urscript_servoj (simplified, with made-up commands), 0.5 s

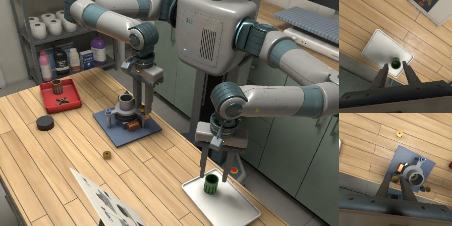R joints 102 10 -88 98 -78 92 -90, 531 59 102, 0 0 -100, -2 -100 0, 35. L joints 101 58 -93 98 97 -96 68, 602 393 76, -1 0 -100, 46 -89 0, 52. Torso joints 618. Camera 1188 658 777, -63 -47 -62, -63 78 5
right: servoj([1.7794, 0.1689, -1.5346, 1.7149, -1.3613, 1.6076, -1.5671])
right: rq_move(185)
left: servoj([1.7696, 1.0052, -1.6265, 1.7075, 1.6934, -1.6683, 1.1834])
left: rq_move(152)
set_torso([0.618])

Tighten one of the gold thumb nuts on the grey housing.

right: servoj([1.7651, 0.1635, -1.5168, 1.7126, -1.3781, 1.6301, -1.8064])
right: rq_move(254)
left: servoj([1.7690, 1.0048, -1.6267, 1.7060, 1.6933, -1.6680, 1.1823])
